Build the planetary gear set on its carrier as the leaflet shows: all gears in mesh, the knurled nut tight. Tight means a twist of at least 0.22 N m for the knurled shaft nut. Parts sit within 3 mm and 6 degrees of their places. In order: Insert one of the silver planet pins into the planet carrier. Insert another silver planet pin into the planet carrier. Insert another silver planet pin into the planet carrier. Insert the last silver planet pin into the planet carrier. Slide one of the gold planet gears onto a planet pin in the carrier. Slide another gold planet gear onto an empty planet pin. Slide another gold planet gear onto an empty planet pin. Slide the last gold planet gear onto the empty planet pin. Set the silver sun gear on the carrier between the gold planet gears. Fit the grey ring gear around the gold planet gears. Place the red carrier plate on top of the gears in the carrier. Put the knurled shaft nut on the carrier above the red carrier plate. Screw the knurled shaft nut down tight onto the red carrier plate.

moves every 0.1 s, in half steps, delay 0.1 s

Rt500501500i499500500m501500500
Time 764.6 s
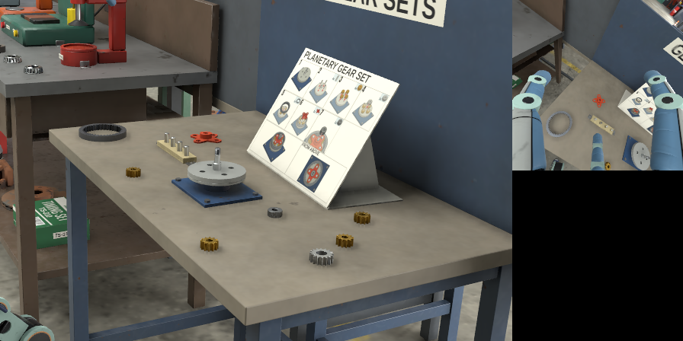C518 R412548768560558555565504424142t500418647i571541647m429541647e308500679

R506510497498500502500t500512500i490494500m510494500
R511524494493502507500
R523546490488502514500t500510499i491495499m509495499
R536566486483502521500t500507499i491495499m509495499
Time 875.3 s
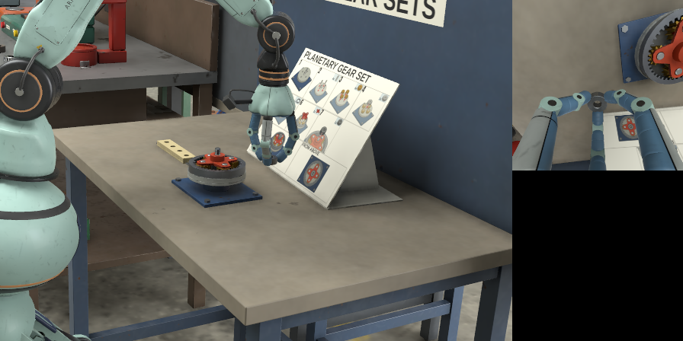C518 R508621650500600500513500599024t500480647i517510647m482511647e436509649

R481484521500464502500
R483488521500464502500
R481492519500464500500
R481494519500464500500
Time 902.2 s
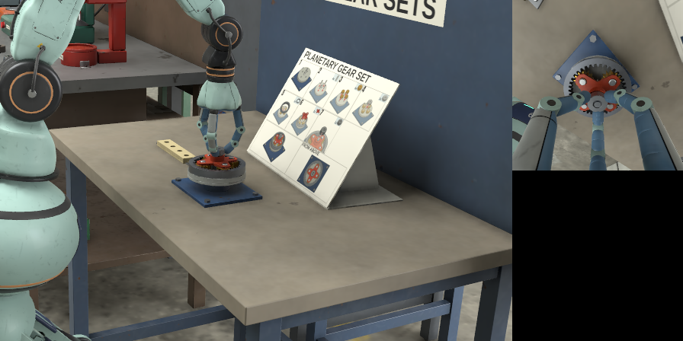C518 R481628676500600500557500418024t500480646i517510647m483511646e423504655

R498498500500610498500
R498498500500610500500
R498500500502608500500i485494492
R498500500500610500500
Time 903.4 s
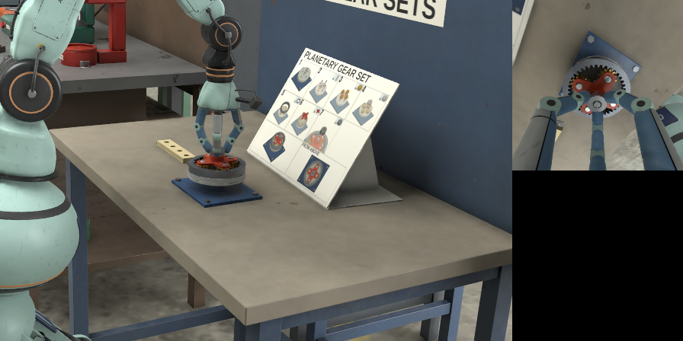C518 R481628676500600500414500449024t500479647i517510647m482510646e423504655

R500498500500470500500t500503499i496498499m503497499
R498498500500438500500t500499500i501500500m499501500
R498498502500410500500t500497500i503501500m498502500
R500500502498396500500t500497500i503501500m498503500
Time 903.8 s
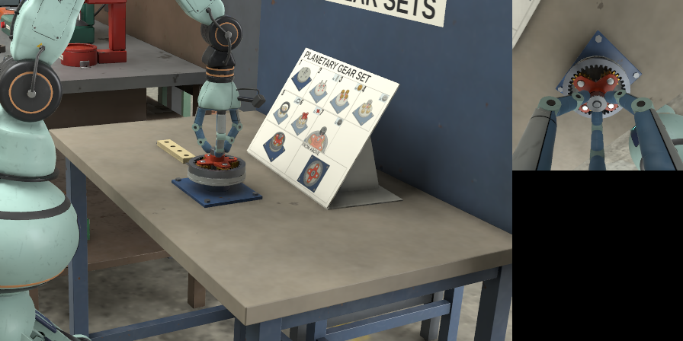C518 R481628676500600500436500423027t500478647i518512647m481510647e423504655

R500500500498394500500m498502500
R500500500500394500500
R500500500500392500500i502501500
R500500498500394500500
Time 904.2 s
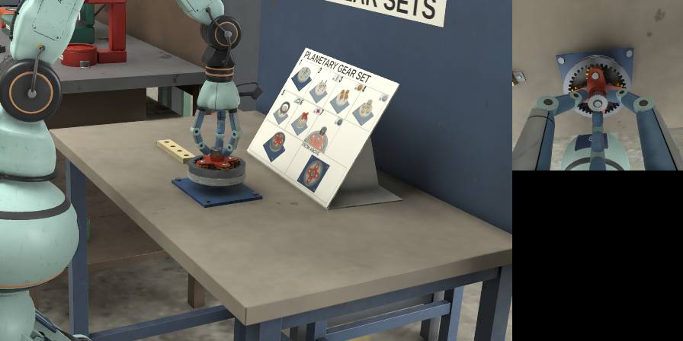C518 R481628676501600500510500401032t500475647i520512647m479512647e423504655

R500500500500392500500
R500500500500394500500
R500500500500394500500
R500500500500392500500
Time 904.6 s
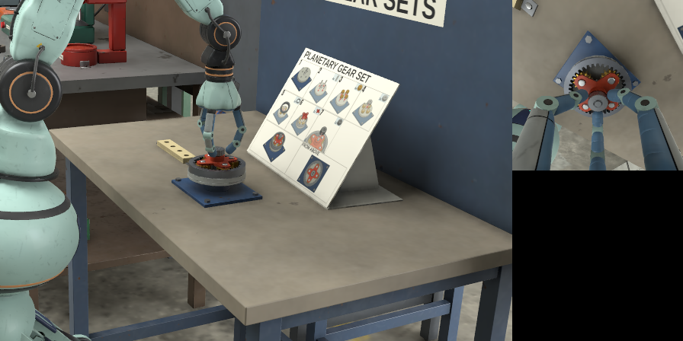C518 R481628676501600500572499431034t500475647i522513647m479512647e423504655

R500500500498392500500
R500500500498394500500
R500500500500392502500
R500500500500394502500
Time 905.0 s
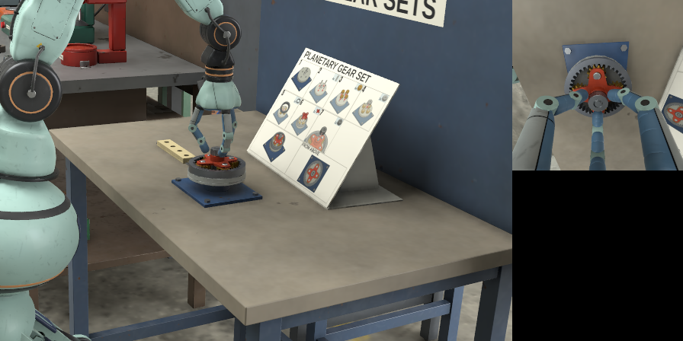C518 R481628676501600500599499515034t500475647i522513647m479512647e423504655

R500500500500394500500
R500500500500392498500
R500500500500392500500
R500500500498394500500
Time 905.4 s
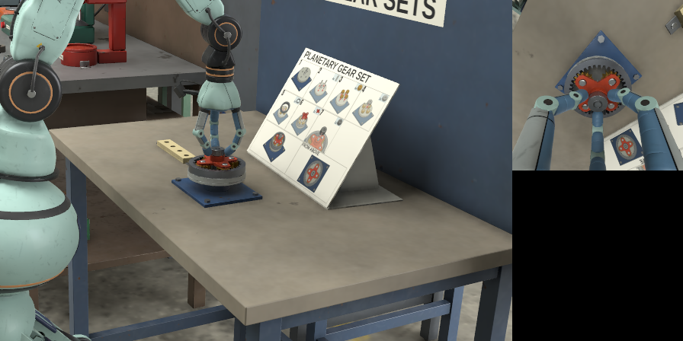C518 R481628676500600501557499582034t500475647i522513647m479512647e423504655

R502500500498394500500
R500500500500394500500
R500500500500394500500
R500500500500392500500
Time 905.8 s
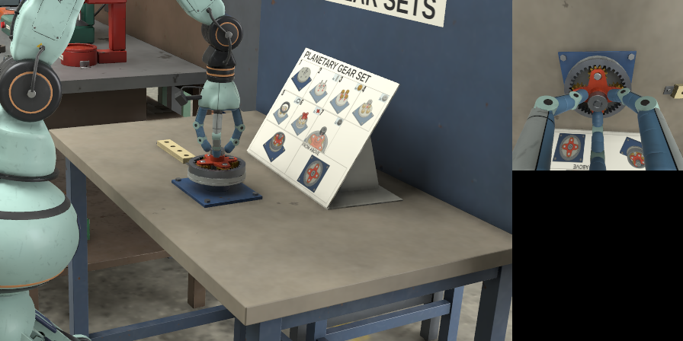C518 R481628676499600500491500600034t500475647i522513647m479512647e423504655

R500500500500394500500
R500500500500392500500
R500500500500392500500
R500500500500394500500
